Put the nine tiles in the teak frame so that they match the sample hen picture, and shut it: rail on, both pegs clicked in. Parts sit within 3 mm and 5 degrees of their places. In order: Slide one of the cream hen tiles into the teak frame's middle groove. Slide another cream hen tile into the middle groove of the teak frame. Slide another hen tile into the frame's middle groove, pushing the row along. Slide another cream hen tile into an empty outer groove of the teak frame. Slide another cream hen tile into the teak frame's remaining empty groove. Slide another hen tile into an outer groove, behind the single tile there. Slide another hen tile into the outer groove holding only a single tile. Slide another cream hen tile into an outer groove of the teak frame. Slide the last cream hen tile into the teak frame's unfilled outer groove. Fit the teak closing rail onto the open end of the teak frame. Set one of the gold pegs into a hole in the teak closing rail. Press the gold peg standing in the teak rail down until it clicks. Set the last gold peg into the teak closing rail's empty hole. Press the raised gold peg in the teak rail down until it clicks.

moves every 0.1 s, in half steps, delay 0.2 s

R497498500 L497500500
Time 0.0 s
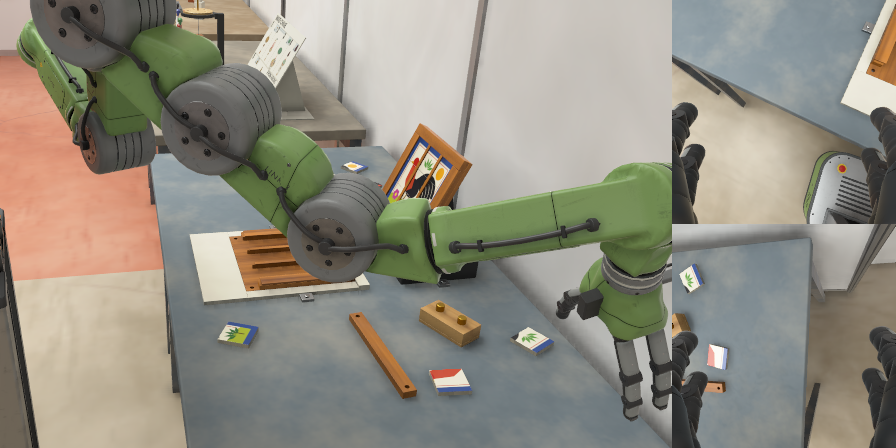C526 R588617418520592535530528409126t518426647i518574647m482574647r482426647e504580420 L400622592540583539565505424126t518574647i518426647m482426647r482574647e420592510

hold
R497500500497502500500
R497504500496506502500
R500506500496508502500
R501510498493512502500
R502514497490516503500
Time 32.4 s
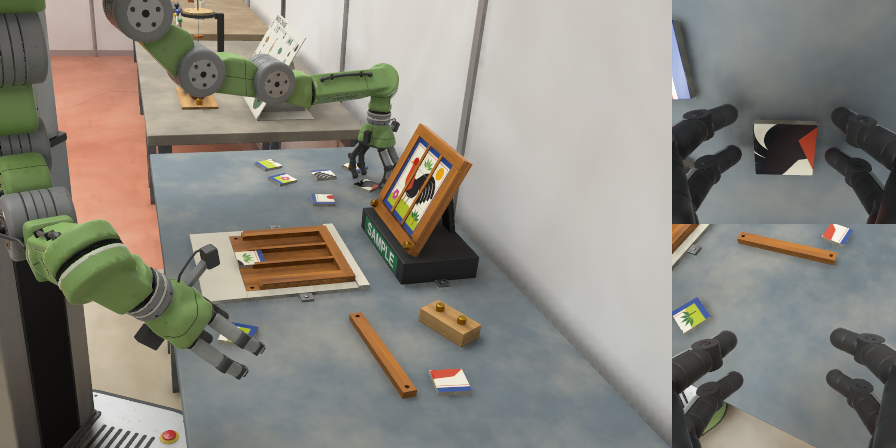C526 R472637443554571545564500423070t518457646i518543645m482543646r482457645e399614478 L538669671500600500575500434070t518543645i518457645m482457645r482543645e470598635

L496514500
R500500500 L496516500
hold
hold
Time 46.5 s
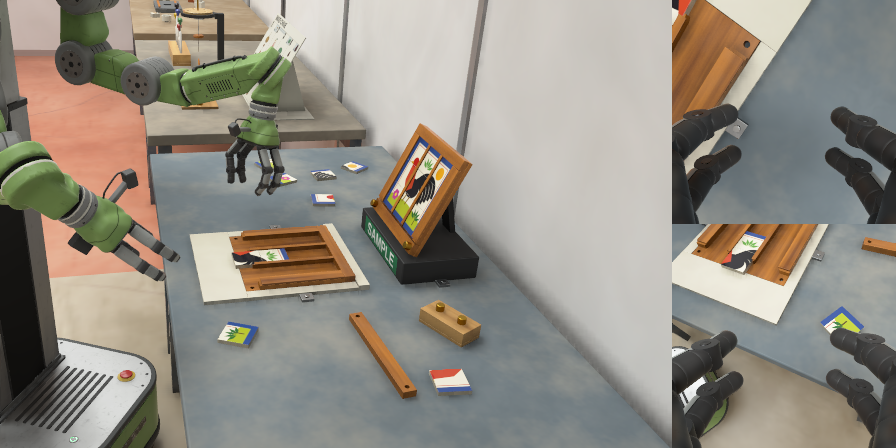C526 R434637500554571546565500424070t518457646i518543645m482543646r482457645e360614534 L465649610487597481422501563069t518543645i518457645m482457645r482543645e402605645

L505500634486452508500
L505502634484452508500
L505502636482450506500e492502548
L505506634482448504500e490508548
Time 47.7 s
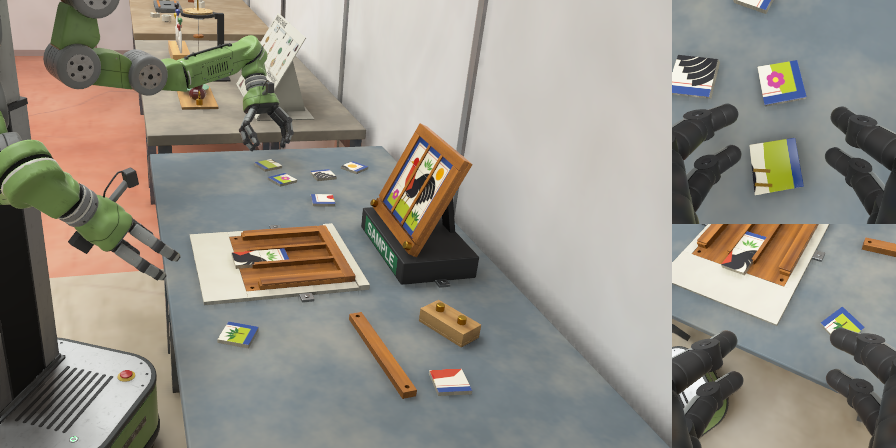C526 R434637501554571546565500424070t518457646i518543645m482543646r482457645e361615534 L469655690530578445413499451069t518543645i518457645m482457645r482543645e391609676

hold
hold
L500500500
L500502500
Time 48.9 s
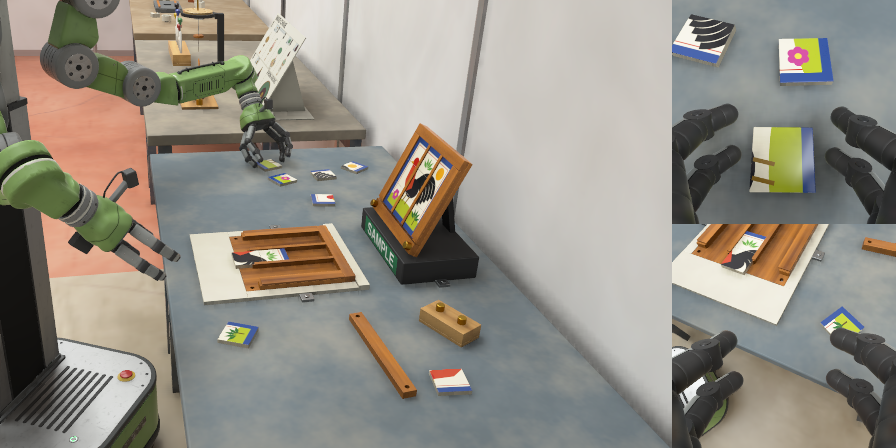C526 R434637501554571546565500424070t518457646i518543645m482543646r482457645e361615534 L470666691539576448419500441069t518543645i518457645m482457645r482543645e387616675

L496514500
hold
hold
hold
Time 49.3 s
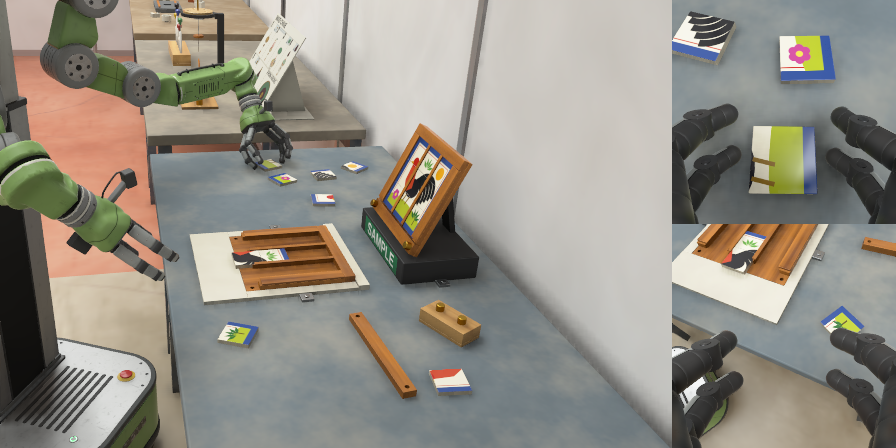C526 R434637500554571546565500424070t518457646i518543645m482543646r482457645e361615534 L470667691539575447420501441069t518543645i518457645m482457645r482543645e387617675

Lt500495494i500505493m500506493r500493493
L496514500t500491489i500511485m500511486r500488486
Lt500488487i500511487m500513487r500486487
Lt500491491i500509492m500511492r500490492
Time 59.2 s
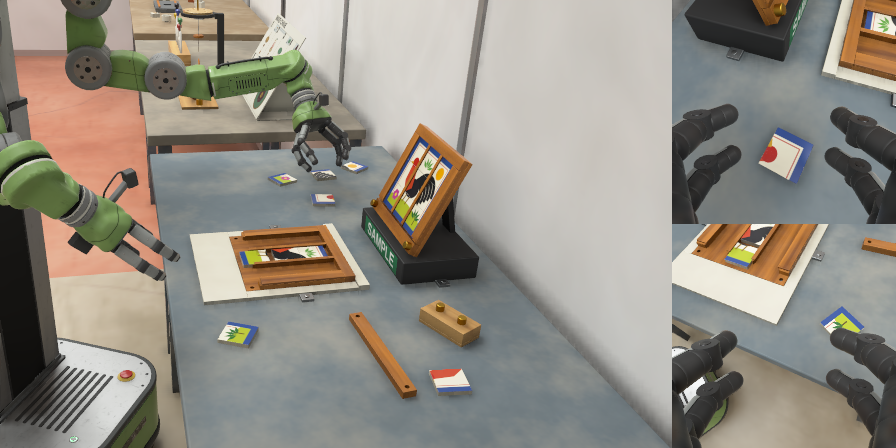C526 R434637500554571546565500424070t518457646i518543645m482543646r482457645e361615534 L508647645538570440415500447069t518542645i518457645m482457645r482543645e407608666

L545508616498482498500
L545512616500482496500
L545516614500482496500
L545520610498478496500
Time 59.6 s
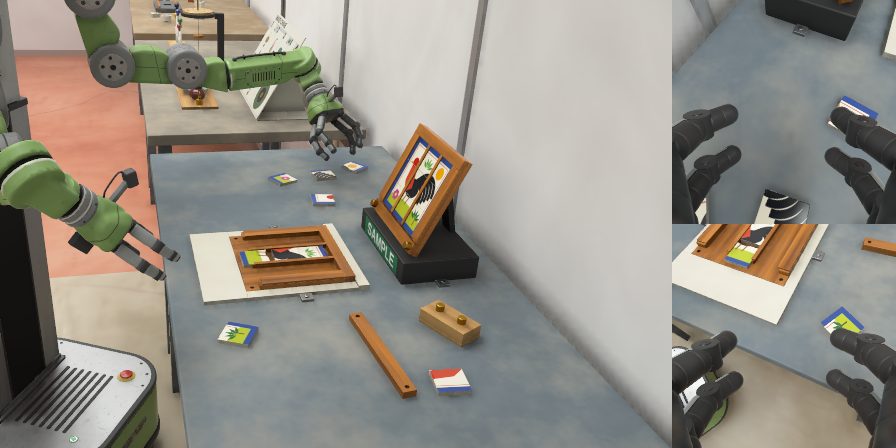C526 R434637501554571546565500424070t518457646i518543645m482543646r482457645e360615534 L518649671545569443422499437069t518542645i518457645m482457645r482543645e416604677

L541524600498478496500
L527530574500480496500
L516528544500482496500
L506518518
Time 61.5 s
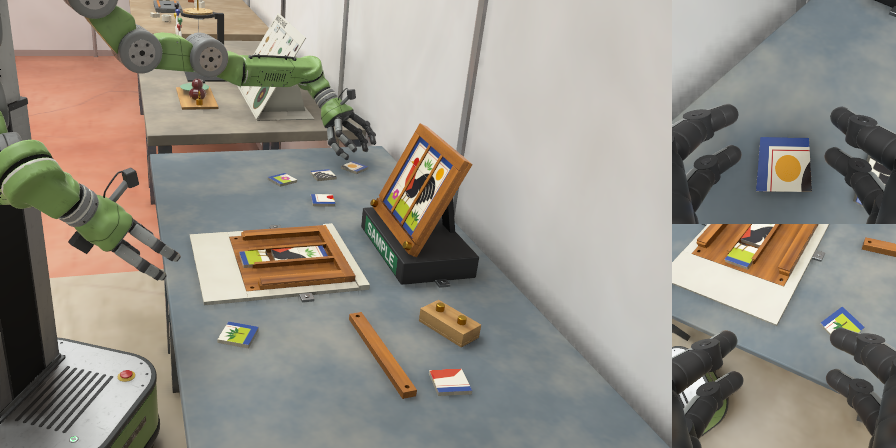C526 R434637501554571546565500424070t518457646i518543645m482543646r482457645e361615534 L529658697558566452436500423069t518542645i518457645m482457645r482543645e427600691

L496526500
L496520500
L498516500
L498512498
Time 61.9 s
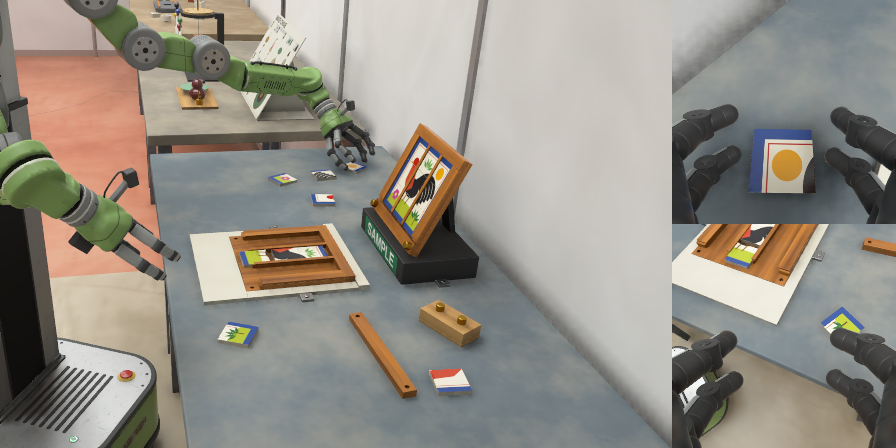C526 R434637501554571546565500424070t518457646i518543645m482543646r482457645e360615534 L529665697558566452436500423069t518542645i518457645m482457645r482543645e428601691

L496512498
hold
hold
Lt500498496i500503496m500503496r500497496
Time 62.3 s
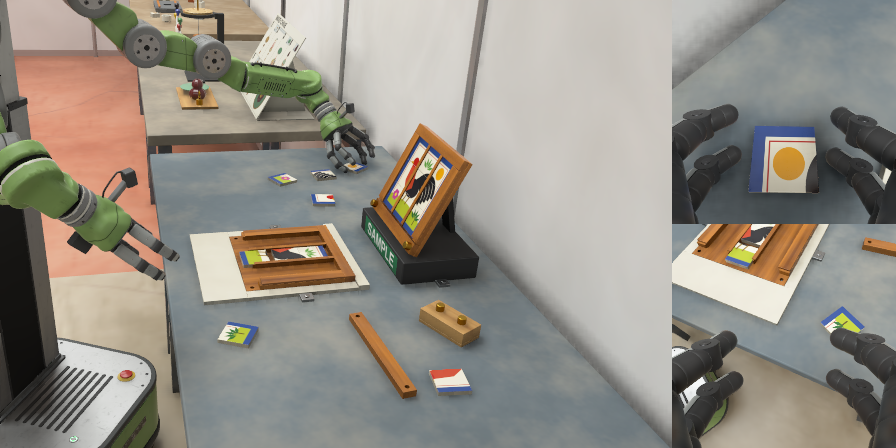C526 R434637500554571546565500424070t518457646i518543645m482543646r482457645e361615534 L529667697558565452436500423069t518542645i518457645m482457645r482543645e429601692

Lt500494492i500508489m500508489r500491489
Lt500488487i500511487m500513487r500487487
Lt500489490i500511490m500512490r500487490
Lt500493494i500503495m500500499r500498497
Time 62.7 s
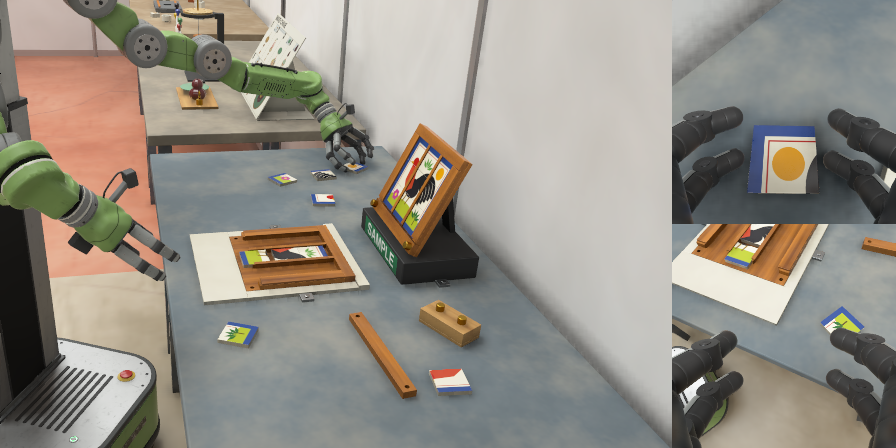C526 R434637500554571546565500424070t518457646i518543645m482543646r482457645e361615534 L529668697558566452436500423061t518539641i518462640m482460640r482540640e429601692

Li500502498m500498502r500502502
Lt500498499i500502499
Lt500503506i500505499m500506498r500495499
Lt500502505i500510497m500513493r500487493
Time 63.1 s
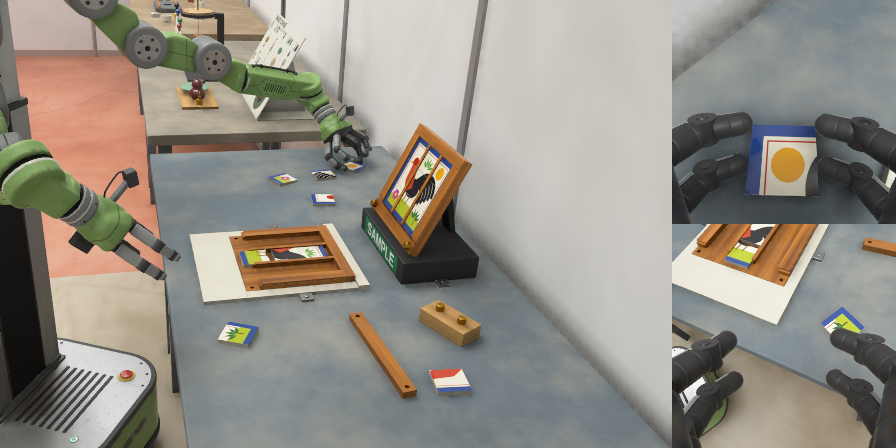C526 R434637501554571546565500424070t518457646i518543645m482543646r482457645e360615534 L529669697558566452436500423041t518528631i518471630m482465634r482535634e429602692

Lt500494496i500518494m500522490r500478490
Lt500491492i500516495
Li500510497
L496496498t500499499i500502501m500517494r500482494
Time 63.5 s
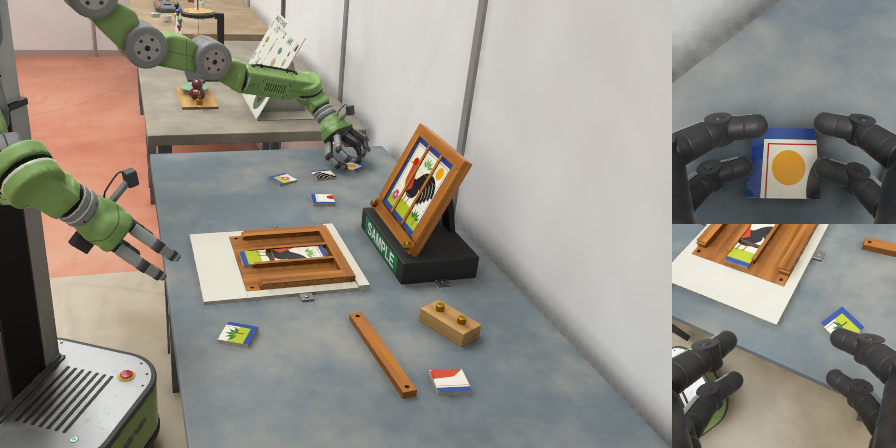C526 R434637501554571546565500424070t518457646i518543645m482543646r482457645e361615534 L529668697558566452436500423025t518525631i518485626m482469631r482531631e429601692

L498480498t500505503i500484506m500505499r500494499
L498460496m500506499r500493499e486504490
L488440474500502498500m500507498e472518476
L476432446500504498500m500508498r500492498
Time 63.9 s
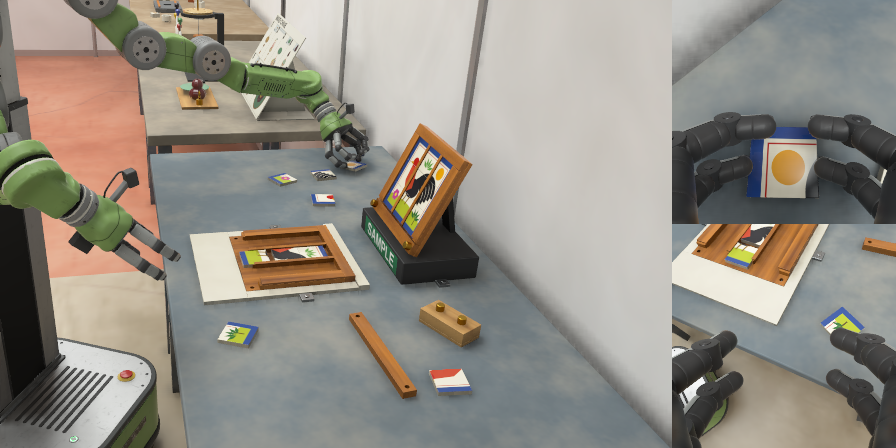C526 R434637501553571546565500424070t518457646i518543645m482543646r482457645e361615534 L529666697558566452436500423026t518525630i518482629m482469632r482531632e428602691

L463440414500508500500i500498500m500509498r500491497
L455458392498510500500m500510497r500490497
L451470380498512500500m500511497
L449478378498512500500m500512496r500489496
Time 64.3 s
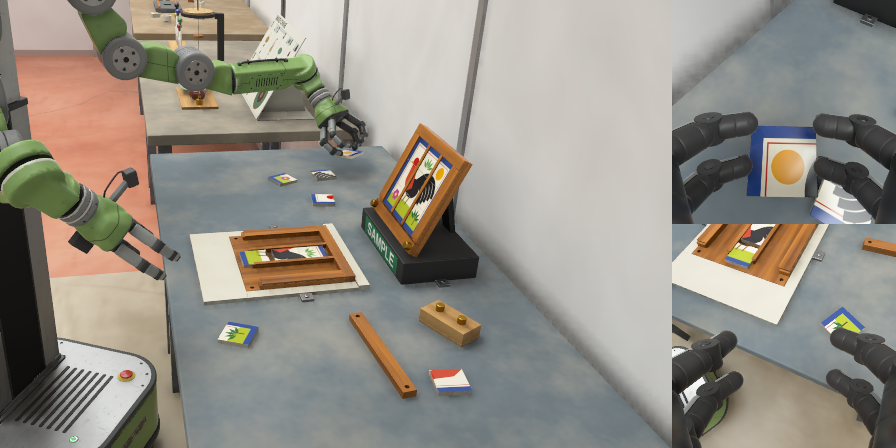C526 R434637501554571546565500424070t518457646i518543645m482543646r482457645e360614534 L523654683557566451434501425037t518527631i518474631m482469632r482531632e419607683

L449482378498512500500r500488496
L449486376498514500500m500513495r500487495
L449488376498514500500m500514495r500486495
L449492378498514500500m500515495
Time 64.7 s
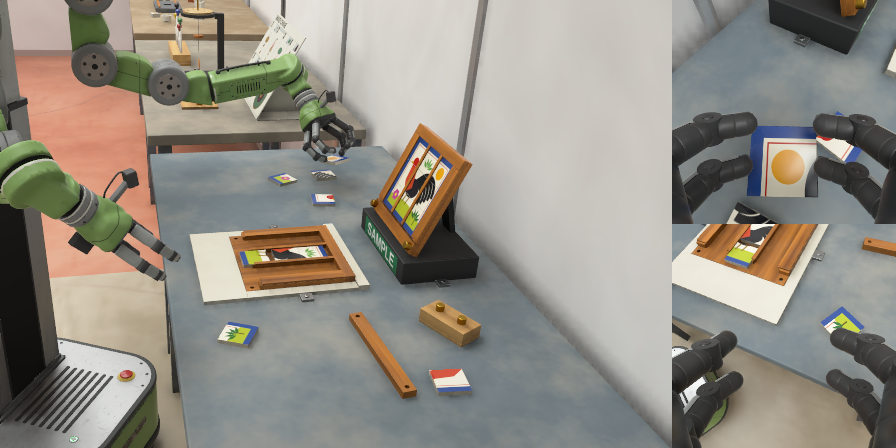C526 R434637501553571546565500424070t518457646i518543645m482543646r482457645e360614534 L513649657553566447429501430037t518527631i518474631m482469632r482531632e407613671

L449494378498514500500m500516494r500485494
L449496376498514500500r500484494
L449498376498514500500m500517493r500483493
L449498378500514500500m500518493
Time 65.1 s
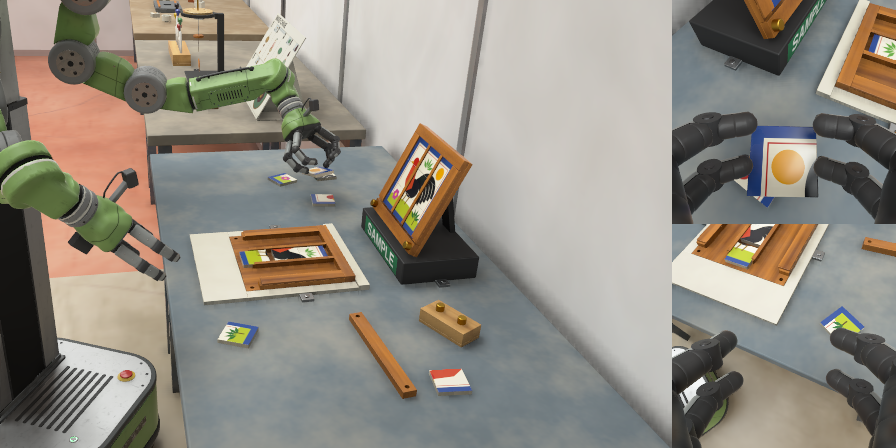C526 R434637500554571546565500424070t518457646i518543645m482543646r482457645e360614534 L503648634548566442423501436037t518527631i518474631m482469632r482531632e397616662

L449500380500514500500m500519492r500482492
L449502380498514500500r500481492
L449506380498514500500m500520491r500480491
L449506380498514500500m500521491
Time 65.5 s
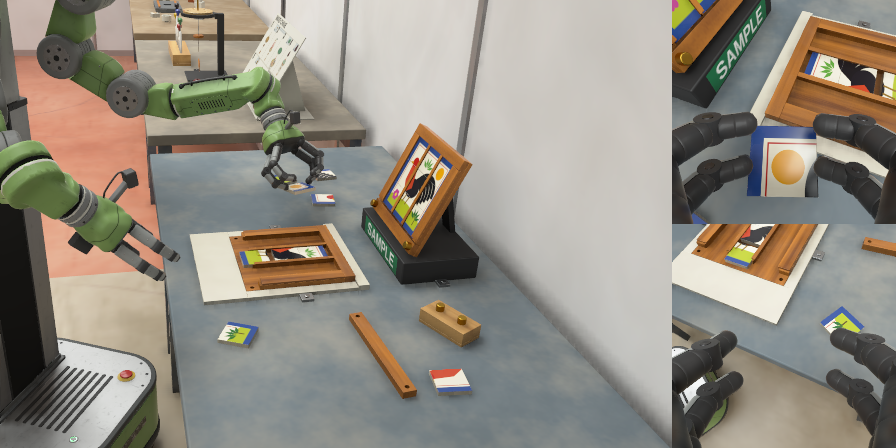C526 R434637500554571546565500424070t518457646i518543645m482543646r482457645e360614534 L491648604542566438417501444037t518527631i518474631m482469632r482531632e390617656

L449508380498514500500m500522490r500479490
L449510382498514500500r500478490
L449514382498516500500m500523489r500478489
L449516382498516500500m500524489r500477489
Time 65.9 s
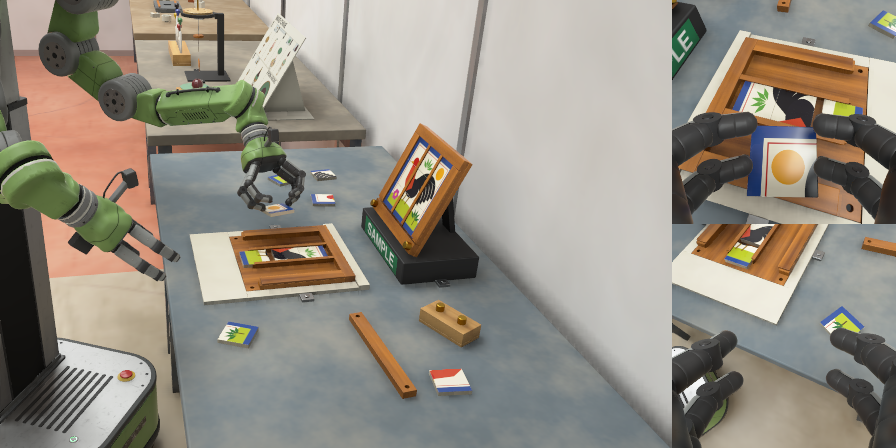C526 R434637500554571546565500424070t518457646i518543645m482543646r482457645e360614534 L480650578536566434412501453037t518527631i518474631m482469632r482531632e387617650

L451524384500518500500m500524488r500476488
L453530388500518500500m500525488
L459542406498520500500m500526487r500475487
L469552430498520500500
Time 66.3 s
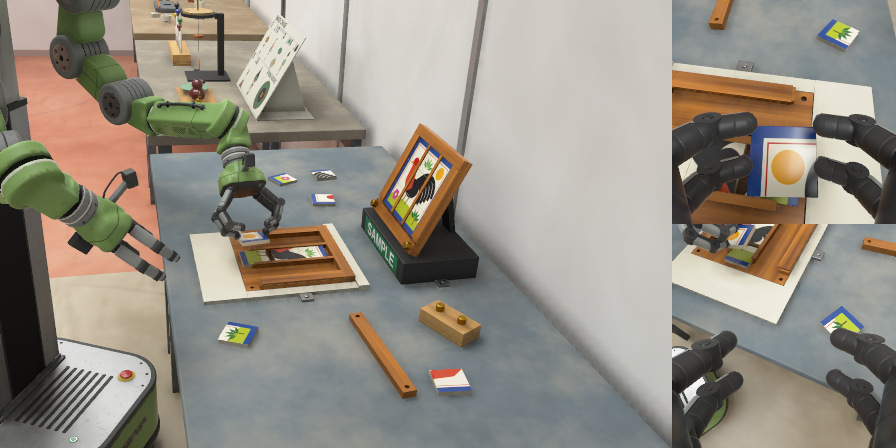C526 R434637500554571546565500424070t518457646i518543645m482543646r482457645e360614534 L469654552527566430407501464037t518527631i518474631m482469632r482531632e390618643

L484550462m500527486r500474486
L494536490r500473486
L498518504m500528485r500473485
L500506504500502500500m500529484r500472484
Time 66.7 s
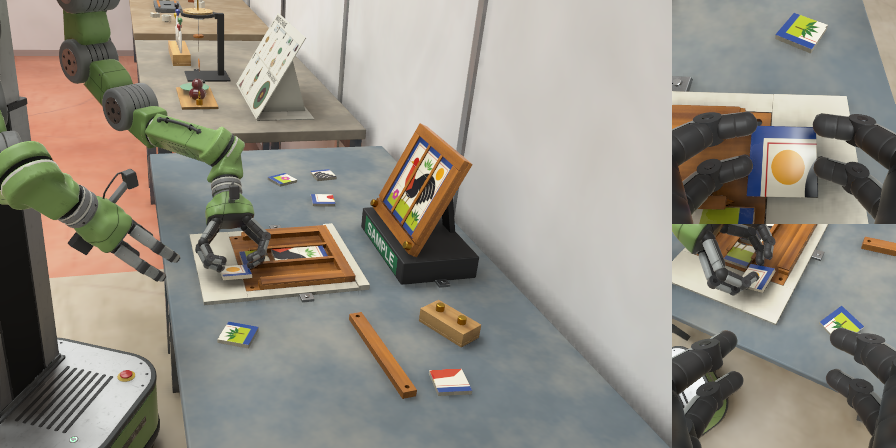C526 R434637500554571546565500424070t518457646i518543645m482543646r482457645e360614534 L464665539520566427403500474037t518527631i518474631m482469632r482531632e393618636

L500502504
Lm500530483r500471483
Lr500470483
L498502504m500531483
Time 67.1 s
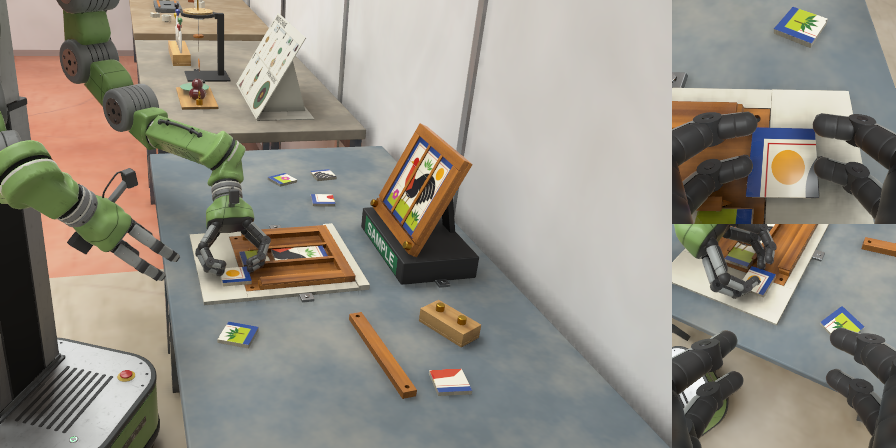C526 R434637500554571546565500424070t518457646i518543645m482543646r482457645e360614534 L464666539519566427403500475037t518527631i518474631m482469632r482531632e394619635

L500502508498498500500r500469483
L506502510m500532482
L514502510r500468482
L520502508
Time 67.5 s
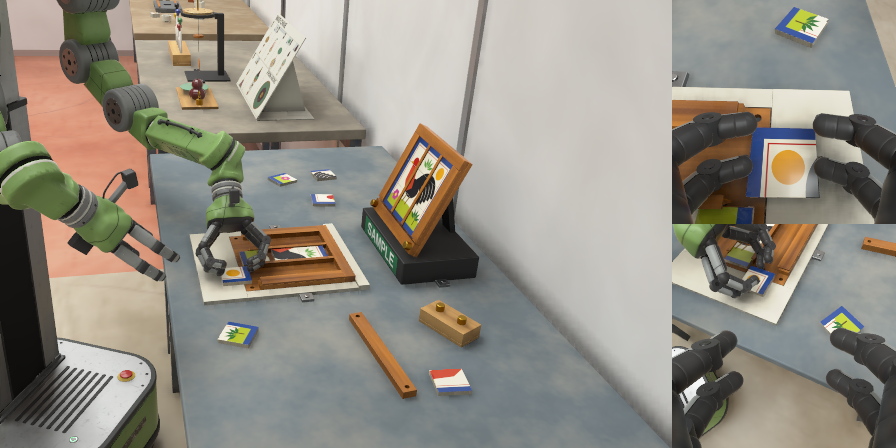C526 R434637500554571546565500424070t518457646i518543645m482543646r482457645e360614534 L464666539520565427403500474037t518527631i518474631m482469632r482531632e393619636

L522502508
L524502510
L526502510
L526502510
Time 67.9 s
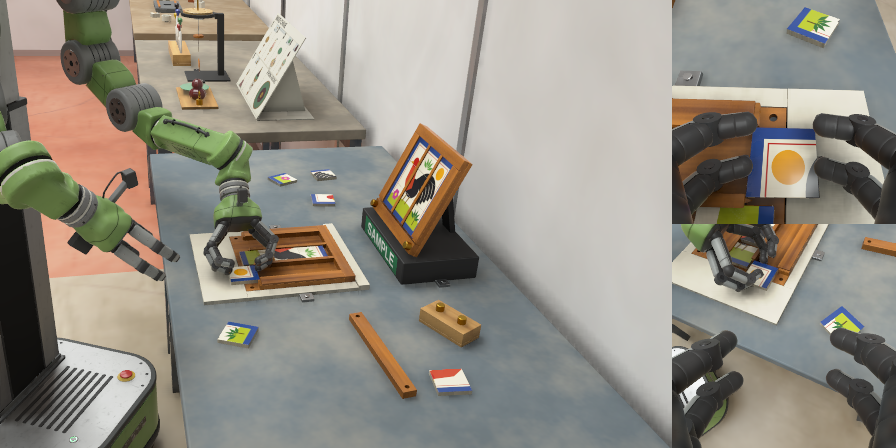C526 R434637500554571546565500424070t518457646i518543645m482543646r482457645e360614534 L468666541520565427403500474037t518527631i518474631m482469632r482531632e396619635

L524502510
L514502508
hold
hold
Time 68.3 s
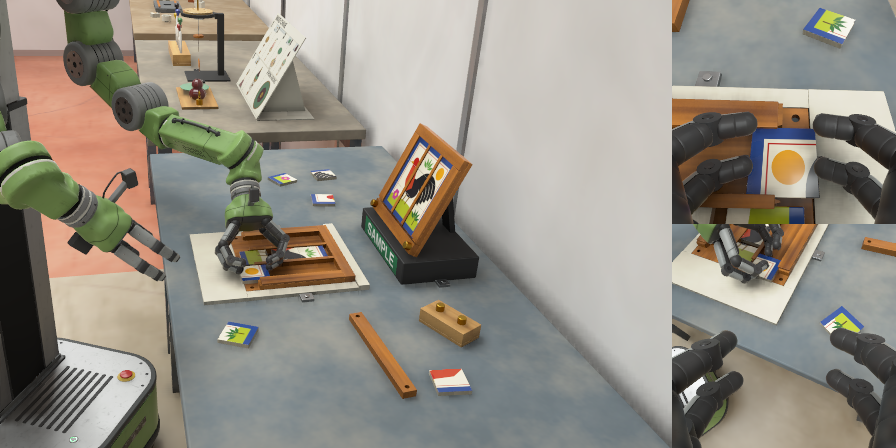C526 R434637500554571546565500424070t518457646i518543645m482543646r482457645e360614534 L473666542520565427403500474037t518527631i518474631m482469632r482531632e399618634

L500500506t500505500i500494500m500527484r500472484
L500498508t500509505i500488508m500526495r500474495
L498494510t500512512i500488513m500526504r500474504
L498492512t500511513m500523507r500477507
L496496510t500507508i500494507m500518506r500481506
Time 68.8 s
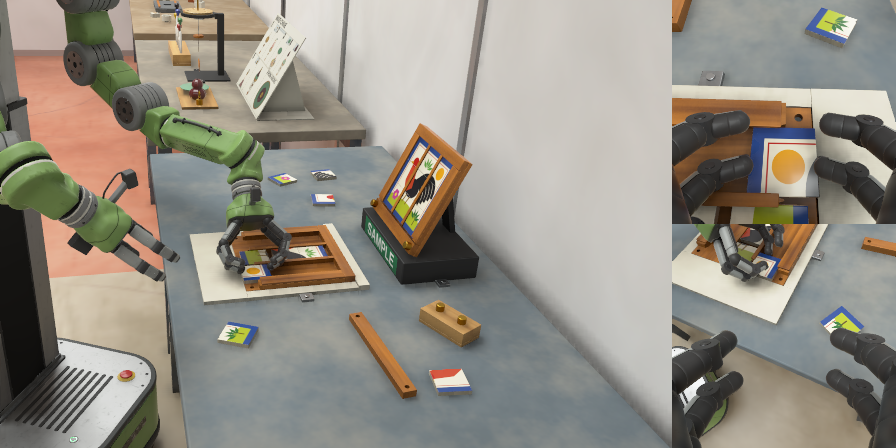C526 R434637500554571546565500424070t518457646i518543645m482543646r482457645e360614534 L473665542520565427403500474052t518534634i518465636m482470634r482531634e399617634

L498500506m500513504r500486504
L498502504t500503502m500509502r500489502
L498504504t500499499m500506500r500492500
L498504504t500500499m500502499r500496499
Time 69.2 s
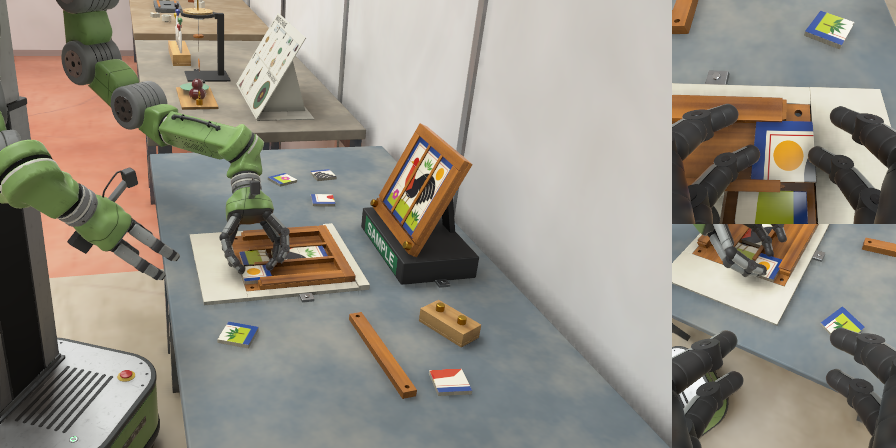C526 R434637501554571546565500424070t518457646i518543645m482543646r482457645e360614534 L473663545520565427404500474069t518542646i518457645m482473647r482529647e399617636

L498500504m500499499r500499498
L498482506m500496499r500502498
L502458512502498500500m500493499r500505499
L514438538508488502500m500489499r500511499
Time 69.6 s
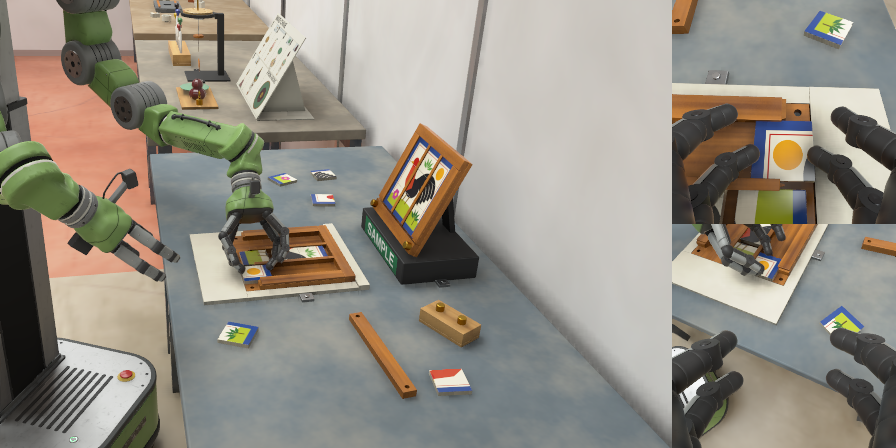C526 R434637500554571546565500424070t518457646i518543645m482543646r482457645e360614534 L473663545520566427403500474070t518543645i518457645m482472647r482528647e398617636

L525438572514476504500m500489499r500512499
L535452596518468508500m500492499r500510499
L541466608520462510500m500495499
L545478614522460512500
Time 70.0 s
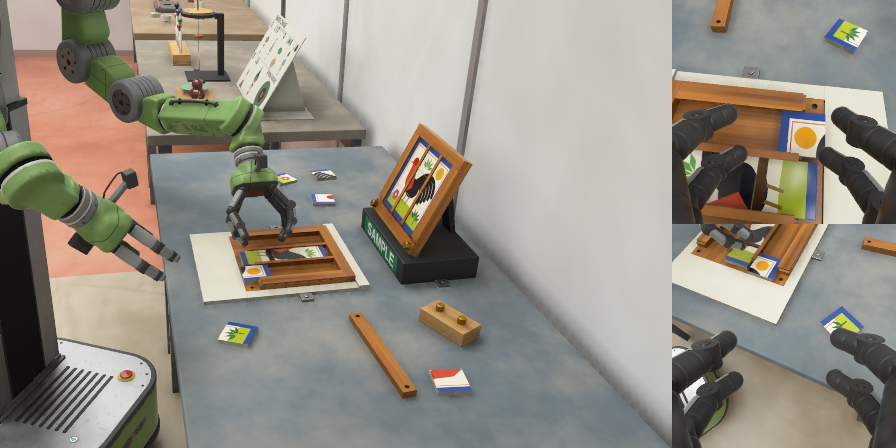C526 R434637500554571546565500424070t518457646i518543645m482543646r482457645e360614534 L477652555527571435407500463070t518543645i518457645m482461646r482539646e396614639

L547486616522458514500
L547492616522458516500
L547496618520458518500
L547498618520456520500
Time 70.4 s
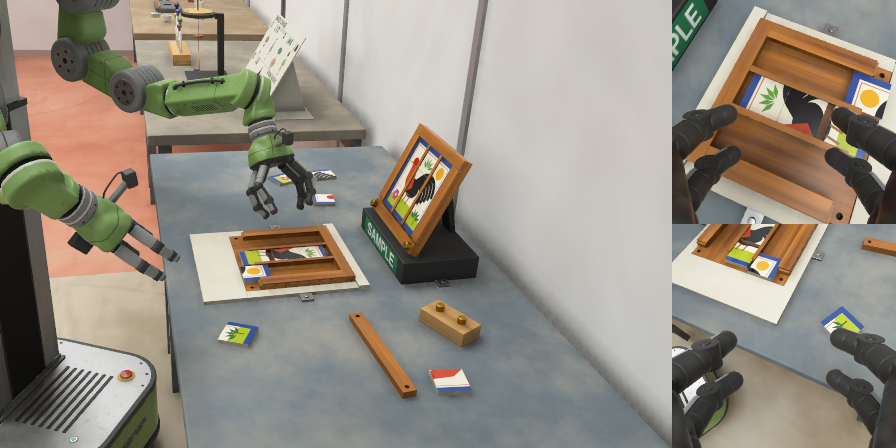C526 R434637500554571546565500424070t518457646i518543645m482543646r482457645e360614534 L487648580536582455422500437070t518543645i518457645m482457645r482543645e396610643

L547502618518454522500
L547506618516454522500
L545512618516452524500
L545516616514450528500e572470509
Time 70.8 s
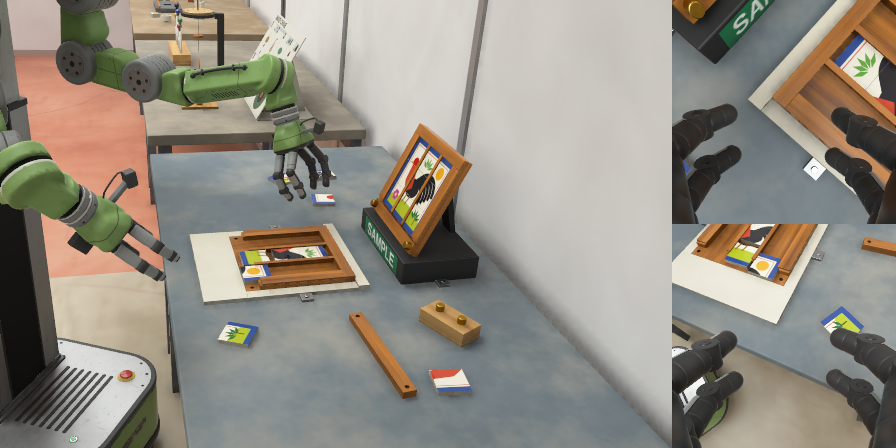C526 R434637500554571546565500424070t518457646i518543645m482543646r482457645e360614534 L497648605533592478446499416070t518543645i518457645m482457645r482543645e403604645

L545522614512448530500e582466513
L541530604508448530500e586464515
Re502498498 L535534590506448530500e586472517
L521534564502456526500
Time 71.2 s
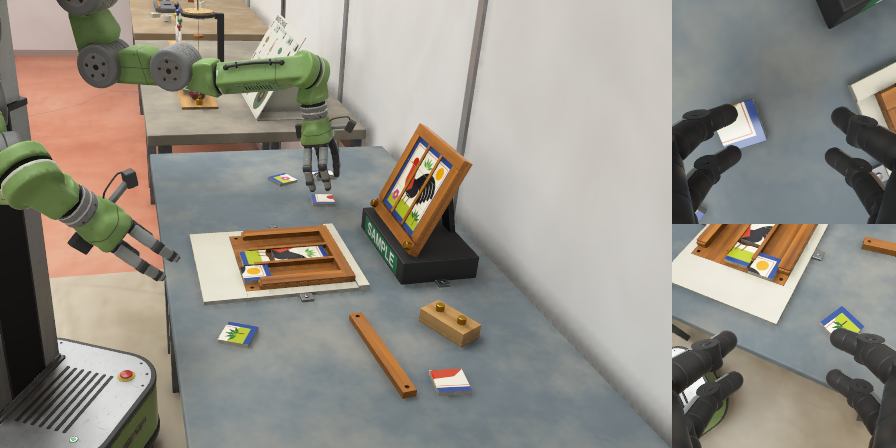C526 R434637500554571546565500424070t518457646i518543645m482543646r482457645e360614534 L506653630517598496481499402070t518543645i518457645m482457645r482543645e418597647

L510528536500468518500
L502516516500484508500
hold
hold
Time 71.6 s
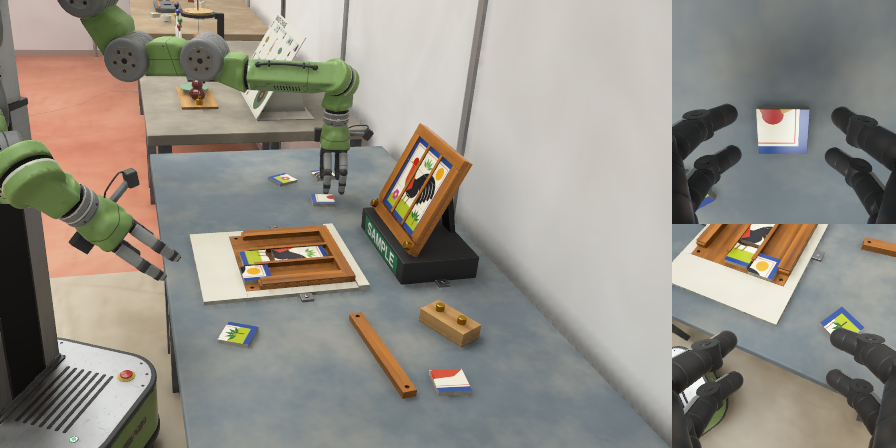C526 R434637501554571546565500424070t518457646i518543645m482543646r482457645e360614534 L510660641500600500509500400070t518543645i518457645m482457645r482543645e433591650

L498498500500500500500
hold
hold
hold
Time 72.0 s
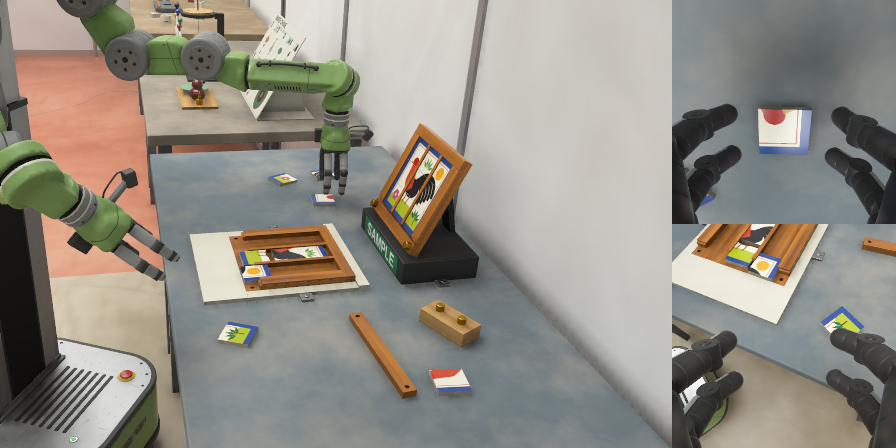C526 R434637500554571546565500424070t518457646i518543645m482543646r482457645e360614534 L510660641500600500510500400070t518543645i518457645m482457645r482543645e434590651

hold
L496498502
hold
hold
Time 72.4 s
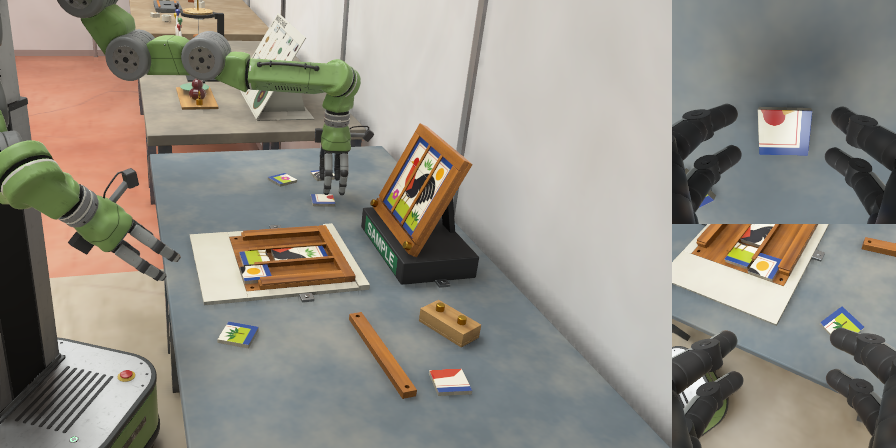C526 R434637500554571546565500424070t518457646i518543645m482543646r482457645e360614534 L511661641500600500510500400070t518543645i518457645m482457645r482543645e434590651

L498500502
hold
L498498502
L498506502
L500520500
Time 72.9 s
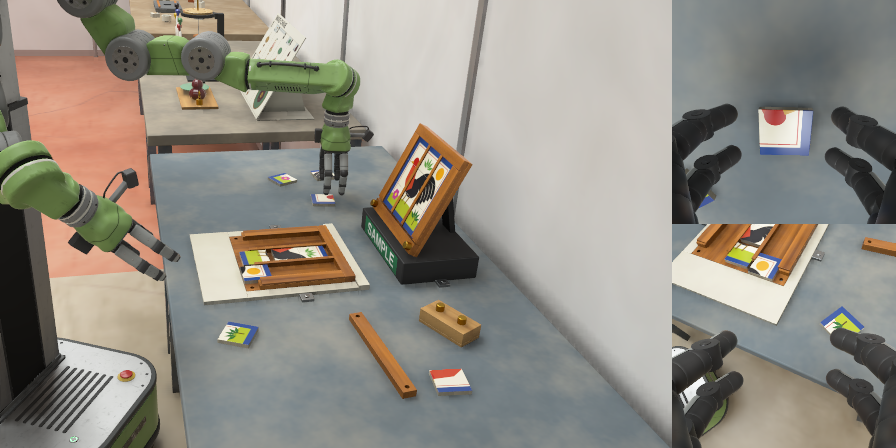C526 R434637500554571546565500424070t518457646i518543645m482543646r482457645e360614534 L510661642500600500510500400070t518543645i518457645m482457645r482543645e434590651

L500532500
L500534500
L498532502
L498524502
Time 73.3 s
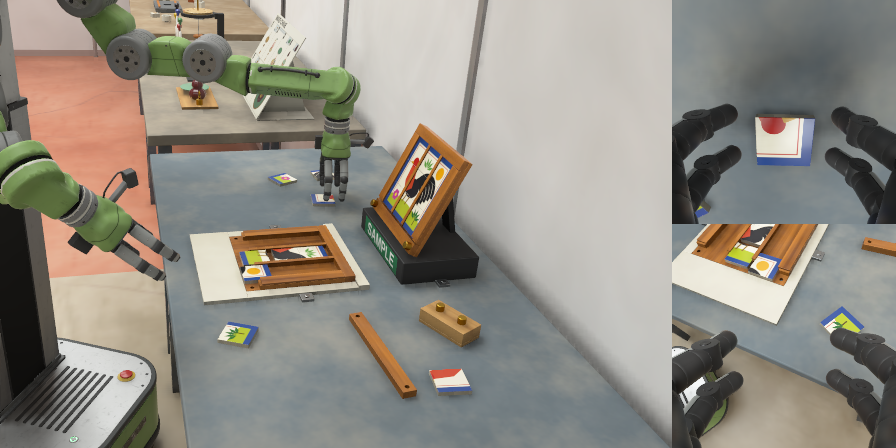C526 R434637500554571546565500424070t518457646i518543645m482543646r482457645e360614534 L511666642499600500510500400070t518543645i518457645m482457645r482543645e435592651

L498518502
L498514502
L496516500
hold
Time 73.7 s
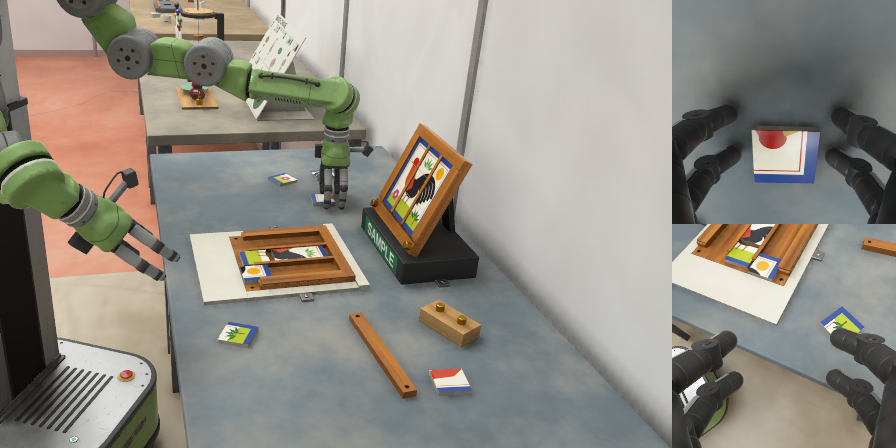C526 R434637500554571546565500424070t518457646i518543645m482543646r482457645e360614534 L511670642500600500510500400070t518543645i518457645m482457645r482543645e435594651

hold
Lr500501501
Lm500501501
Lt500495494i500507493m500506493r500495493
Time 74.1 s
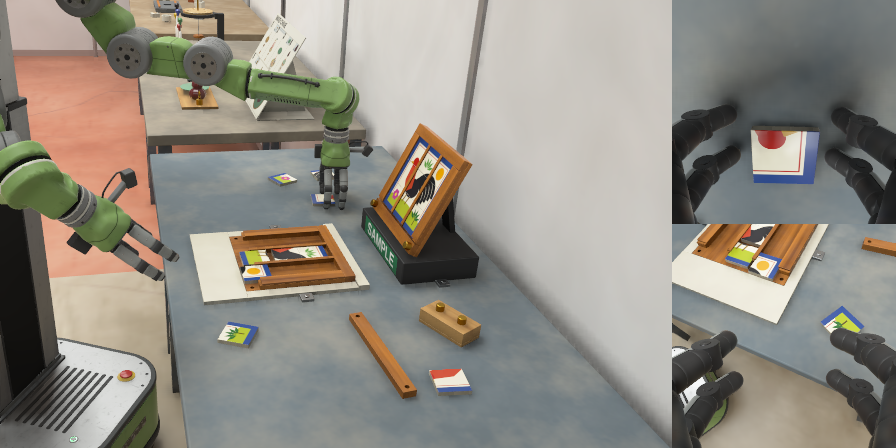C526 R434637500554571546565500424070t518457646i518543645m482543646r482457645e360614534 L511670642500600500510500400071t518543645i518456645m482457645r482542644e436594650

Lt500491489i500512486m500512486r500489486
Lt500488487i500512487m500513487r500487487
Lt500490492i500509493m500510493r500490493
Li500503498m500497502r500502502
Li500503499
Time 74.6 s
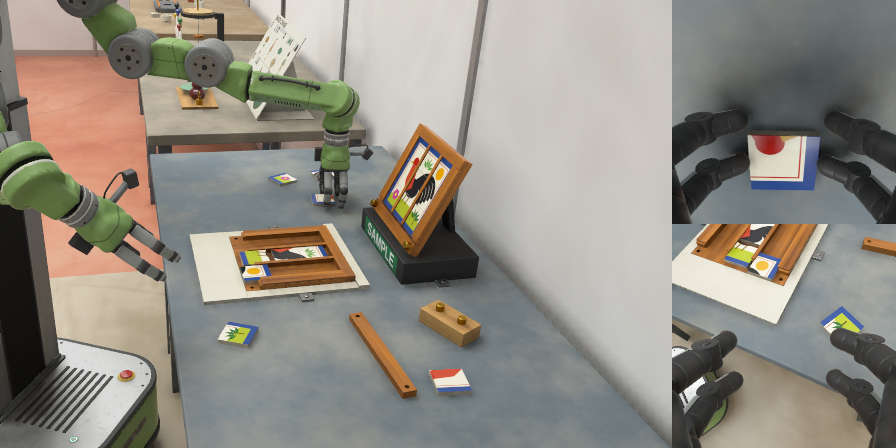C526 R434637500553571546565500424070t518457646i518543645m482543646r482457645e360614534 L511672641500600500510500400049t518533635i518468633m482467633r482533633e436594650

Lt500499500i500501500m500498501r500502501
Lt500503505i500506498m500507496r500493496
Lt500505507i500506498m500508496r500492496
Lt500503503i500510497m500511495r500489495
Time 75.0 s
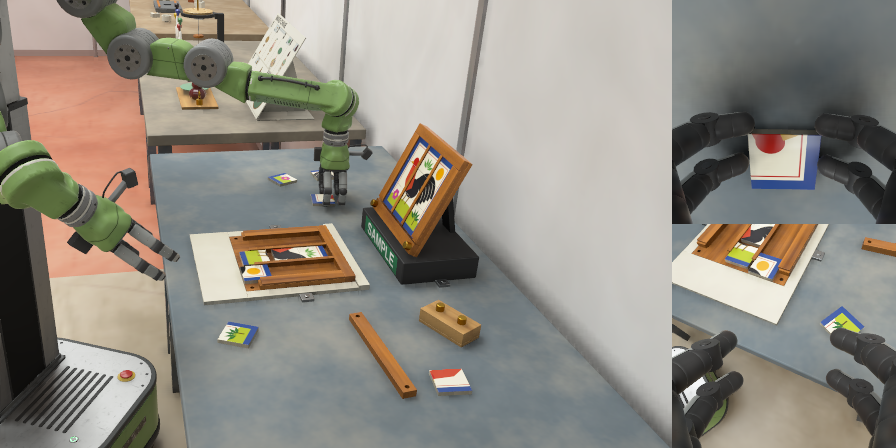C526 R434637500554571546565500424070t518457646i518543645m482543646r482457645e360614534 L511672642500600500510500400040t518528631i518472631m482465634r482534634e435595650

Lt500497494i500507499r500490497
Lm500510497
Lt500497495i500503499m500511496r500489496
Lt500498498i500503499m500512496r500488496
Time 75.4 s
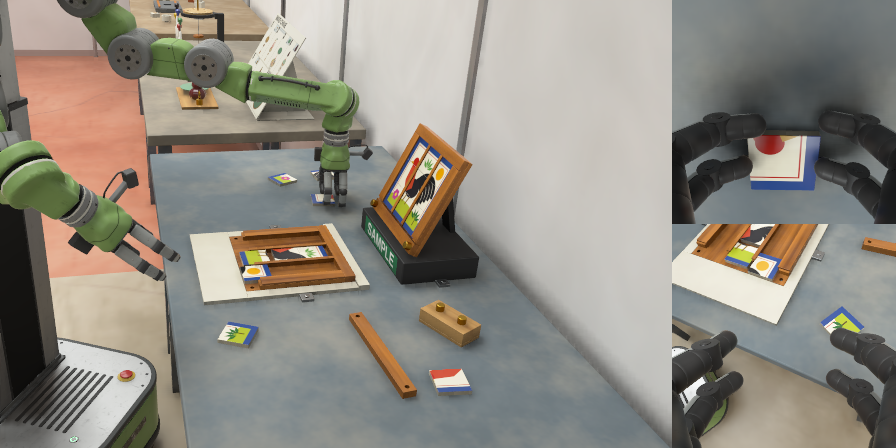C526 R434637500554571546565500424070t518457646i518543645m482543646r482457645e360614534 L511672642500600500510500400033t518531635i518481628m482469631r482531631e435595650

Li500503499m500513496r500487496
Lt500498500i500503499m500514495r500486495
L498490502i500503499m500515495r500485495
L498472502t500498500i500503499m500516494r500484494
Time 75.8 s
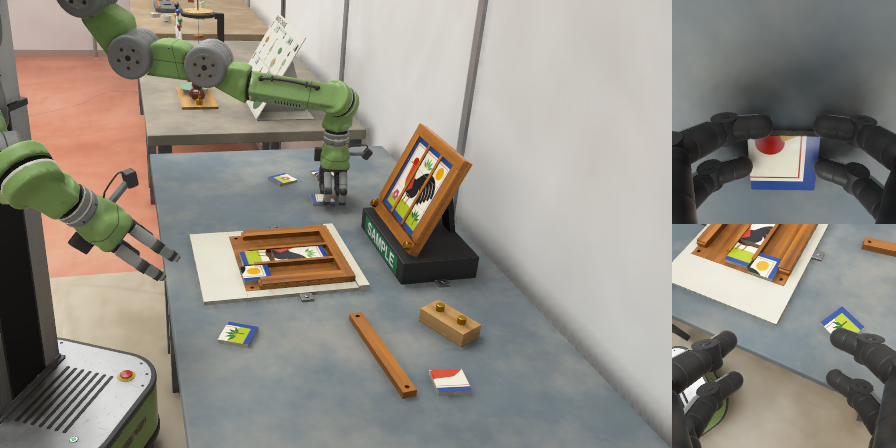C526 R434637500554571546565500424070t518457646i518543645m482543646r482457645e360614534 L511672642500600500510500400025t518527630i518485627m482469631r482531631e435594650

L494448492500508498500t500501501i500487504m500505499r500494499
L482430478500520500500m500506499
L468428458500534500500m500507499r500493499
L455442436500550500500m500508498r500492498
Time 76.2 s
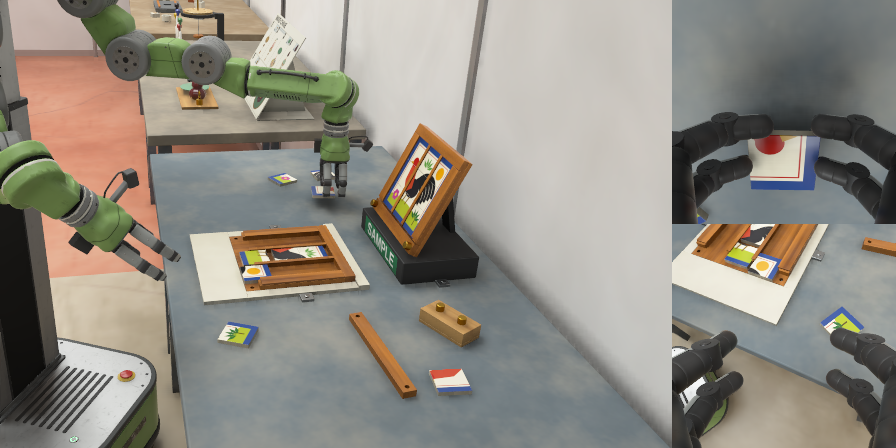C526 R434637501553571546565500424070t518457646i518543645m482543646r482457645e360614534 L510665640501600500506500400028t518526630i518481629m482469632r482531632e434593650

L447462426500562502500m500509497r500491497
L445474422500566502500m500510497r500490497
L445482424500566502500m500511497
L445486426500564502500m500511496r500489496
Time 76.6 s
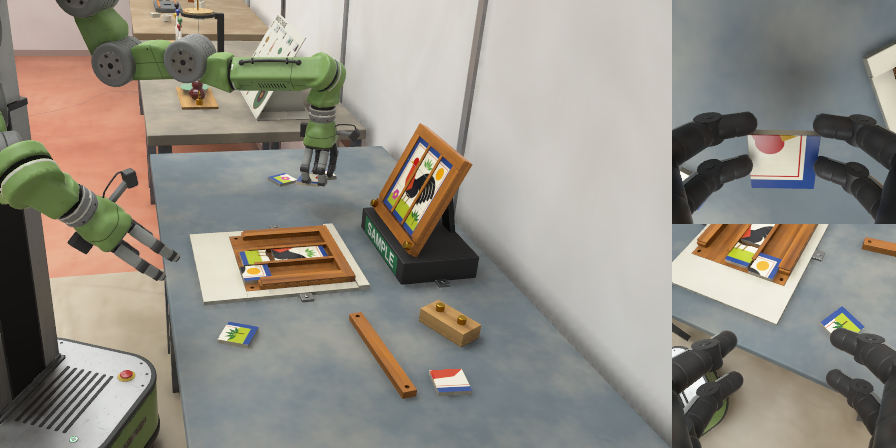C526 R434637500554571546565500424070t518457646i518543645m482543646r482457645e360614534 L501654627501600500468500405037t518527631i518474631m482469632r482531632e426591646

L443490429500564502500m500512496r500488496
L443494431500566502500m500513495r500487495
L443496432500566502500r500486495
L445498432500564502500m500514494r500485494
